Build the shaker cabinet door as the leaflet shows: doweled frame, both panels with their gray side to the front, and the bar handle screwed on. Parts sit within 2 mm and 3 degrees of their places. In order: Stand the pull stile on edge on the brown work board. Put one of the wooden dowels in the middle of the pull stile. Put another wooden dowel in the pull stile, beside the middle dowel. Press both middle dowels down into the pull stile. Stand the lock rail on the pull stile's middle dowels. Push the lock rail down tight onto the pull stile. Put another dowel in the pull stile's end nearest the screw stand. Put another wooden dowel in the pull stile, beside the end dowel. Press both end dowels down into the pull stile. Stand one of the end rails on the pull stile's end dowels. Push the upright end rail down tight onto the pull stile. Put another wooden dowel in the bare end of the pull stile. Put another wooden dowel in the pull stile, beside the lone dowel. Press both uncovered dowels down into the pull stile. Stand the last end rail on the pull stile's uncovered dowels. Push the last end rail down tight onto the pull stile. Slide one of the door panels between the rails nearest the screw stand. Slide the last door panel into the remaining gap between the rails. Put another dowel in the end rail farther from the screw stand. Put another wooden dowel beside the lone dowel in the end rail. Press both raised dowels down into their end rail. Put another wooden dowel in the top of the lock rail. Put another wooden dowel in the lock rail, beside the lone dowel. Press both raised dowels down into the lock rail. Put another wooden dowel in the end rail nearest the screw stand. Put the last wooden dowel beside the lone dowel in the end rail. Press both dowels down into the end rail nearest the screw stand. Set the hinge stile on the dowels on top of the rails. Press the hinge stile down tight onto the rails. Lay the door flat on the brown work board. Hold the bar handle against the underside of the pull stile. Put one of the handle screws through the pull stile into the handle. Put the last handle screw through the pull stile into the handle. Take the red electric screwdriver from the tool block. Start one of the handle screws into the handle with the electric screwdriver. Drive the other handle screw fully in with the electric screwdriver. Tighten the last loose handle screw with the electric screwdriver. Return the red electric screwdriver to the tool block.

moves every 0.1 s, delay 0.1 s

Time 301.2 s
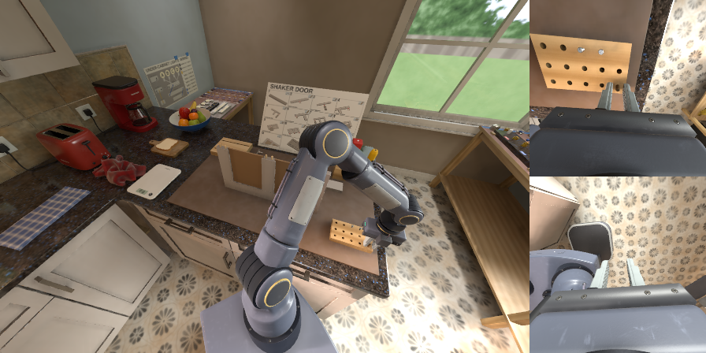C544 R585619180499600500541500409032e529567126 L597660322500600500593500464015e534557336 E565545

hold
hold
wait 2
L499491500
L499482500
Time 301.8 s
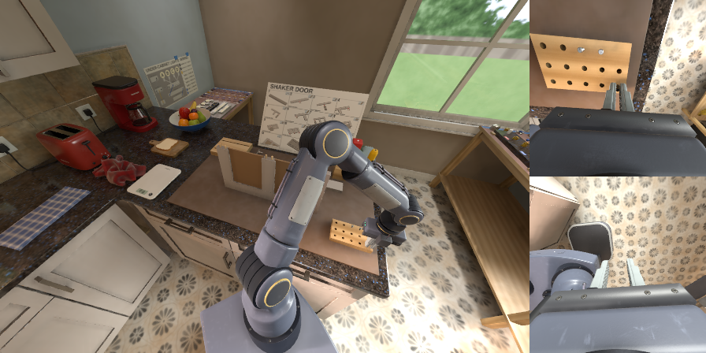C544 R585619180499600500541500409032e529567126 L597660322500600500593500464007e534557336 E565545

L498472501
L496466503
L492458508
L487451512499500501500e471485496
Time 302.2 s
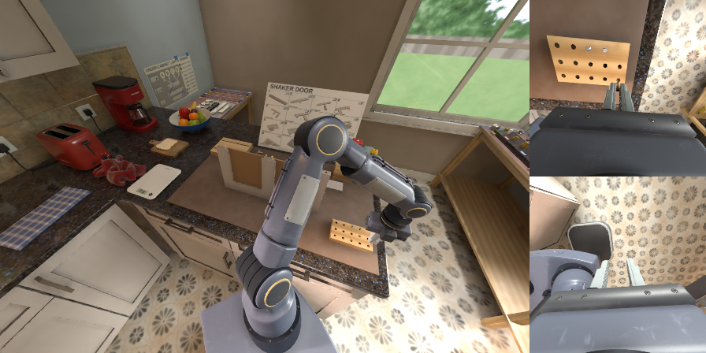C544 R585619180499600500541500409032e529567126 L596650323500600500593500464007e529552335 E565545

L484449515e470486495
L482448517e471486493
L481448518499500501500
L480447519499500502500
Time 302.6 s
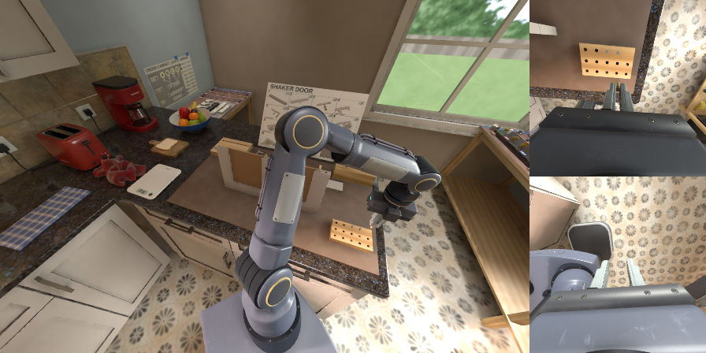C544 R585619180499600500541500409032e530567126 L591629329499600499593500464007e517546332 E565545

L480449520
L478450521
L476454523500500501500
L473456526
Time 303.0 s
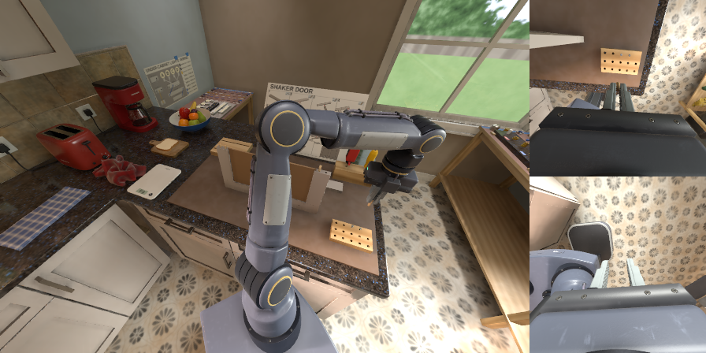C544 R585619180499600500541500409032e530567126 L583608337498600498593501463007e507542328 E565545

L471461528499500501500
L467467531
L463478535500500500500
L461491537501500499500
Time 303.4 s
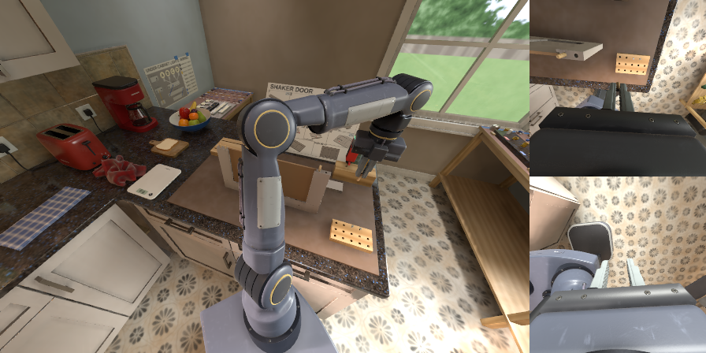C544 R585619180499600500541500409032e530568126 L571591349497600497593502463007e499540324 E565545

L465507533501501498500
L471518527502500498500
L482522516
L492519506501500499500
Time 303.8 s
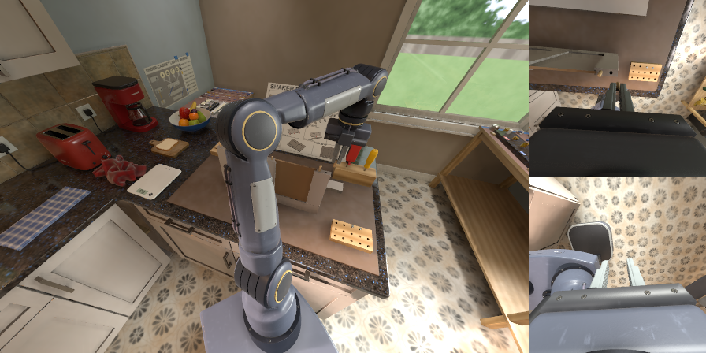C544 R586619180499600500541500409032e530568126 L557592363500600499593500463007e492538320 E565545

L498511501
hold
hold
hold
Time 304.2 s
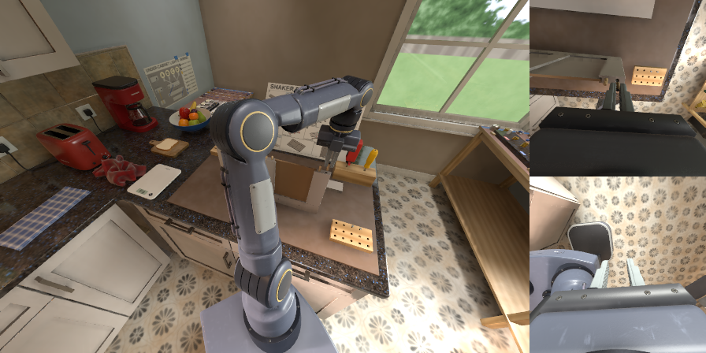C544 R586619180499600500541500409032e530567126 L555598364501600500593499463007e491538319 E565545

hold
hold
L501500500
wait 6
L498504499501500501500
L497508499502500501500
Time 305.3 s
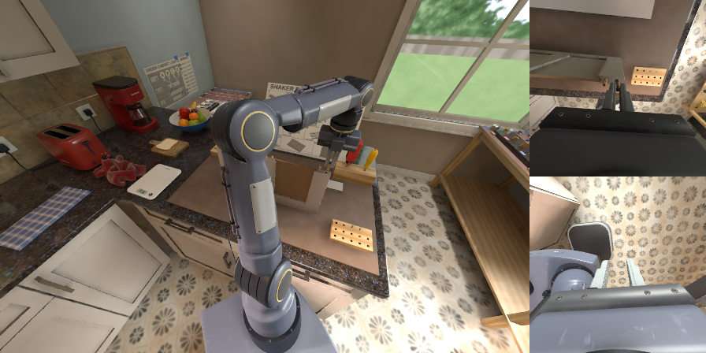C544 R586619180499600500541500409032e530568126 L555598364501600500593499463007e492538319 E565545

L498511499
L498511500501500500510
L499509500500500500508
L499507500500500500500
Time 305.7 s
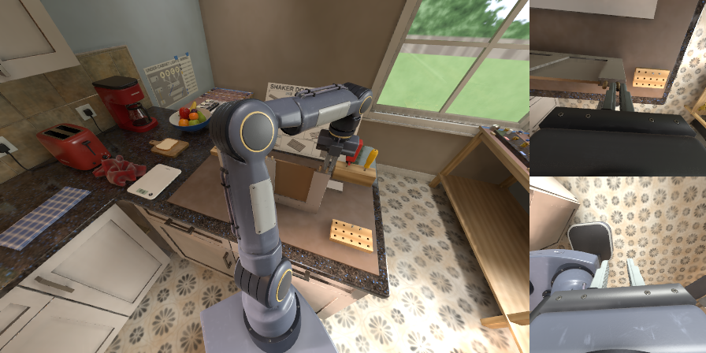C544 R586619180499600500541500409032e530567126 L555602364500600502593501463007e491537319 E565545

L500505500
L499502500
hold
hold
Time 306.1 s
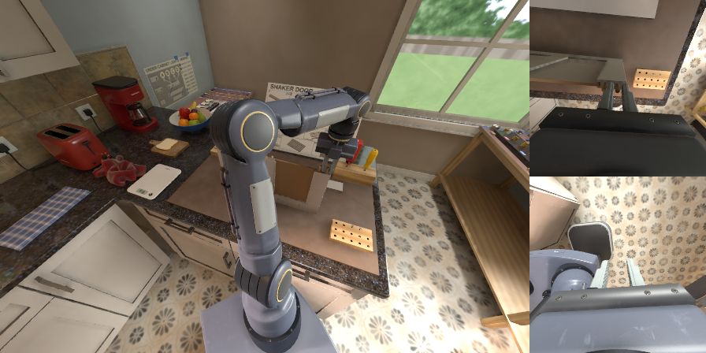C544 R586619180499600500541500409032e530568126 L555604364500600502593501463015e491538319 E565545

hold
L500491500
L499485500
L494487501
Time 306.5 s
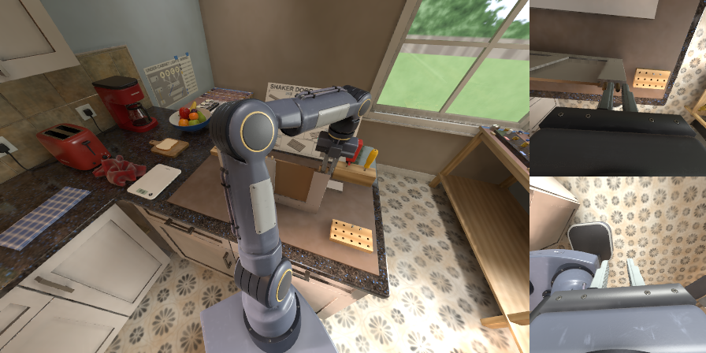C544 R586619180499600500541500409032e530568126 L555602364500600502593501463015e491538319 E565545

L490494503499500499500
L491503503
L495509502499500500500
L497514500
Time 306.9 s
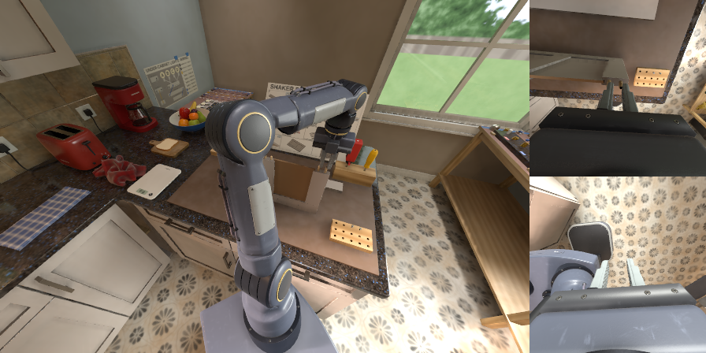C544 R586619180499600500541500409032e530568126 L553600365501600501593499463015e490537317 E565545

L498518500
L498518501
L499517501
L499518501
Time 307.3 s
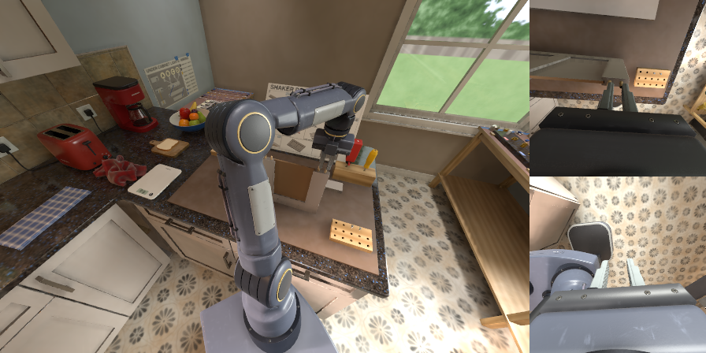C544 R586620180499600500541500409032e530568127 L553601366501600502593499463014e490537318 E565545

L499518501
L499518501
L499519501
hold
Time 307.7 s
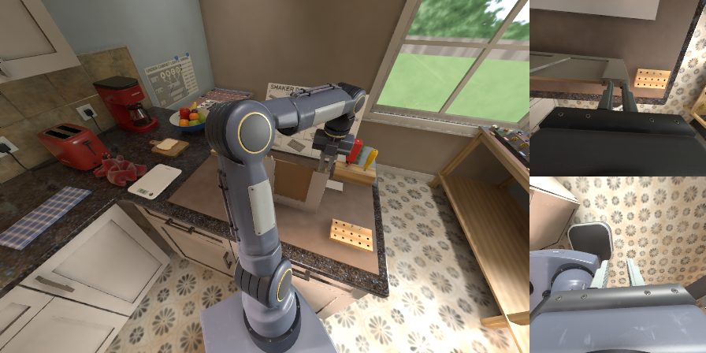C544 R586620180499600500541501409032e530568127 L553601366501600502593499463015e490537318 E565545

hold
L498518501
L498519501
L498524501
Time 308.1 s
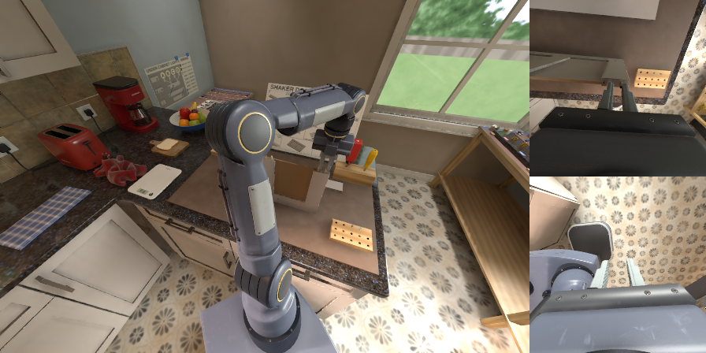C544 R586619180499600500541500409032e530568127 L553602366501600502593499463015e490537318 E565545

L498530501
L498532500
hold
hold
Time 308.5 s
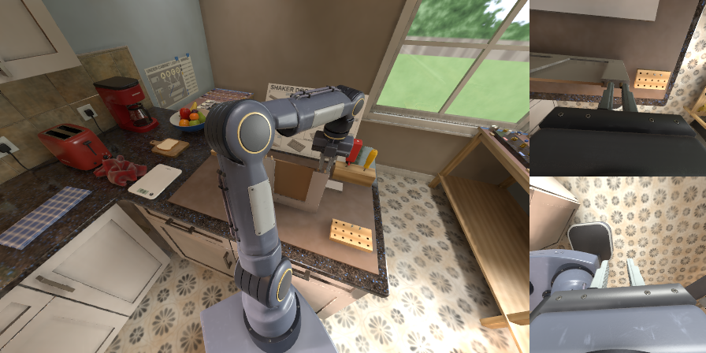C544 R586620181499600500541501409032e530568128 L553603366502600503593499463014e490537318 E565545

hold
R501499503 L501502503500500500500
R501500502 L500501502
hold
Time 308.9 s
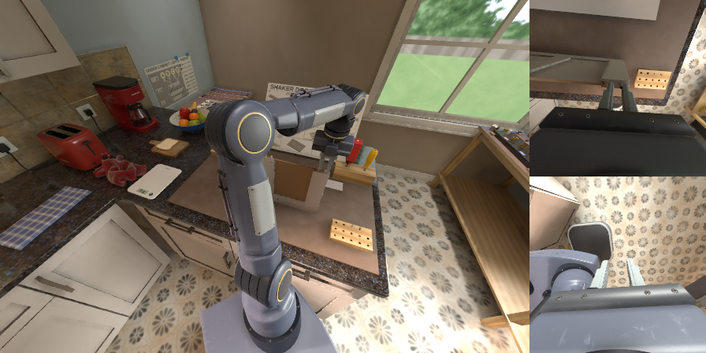C544 R585619180499600500541500409032e530567127 L553602366501600503593500463015e490537317 E565545

hold
hold
R499500500
hold
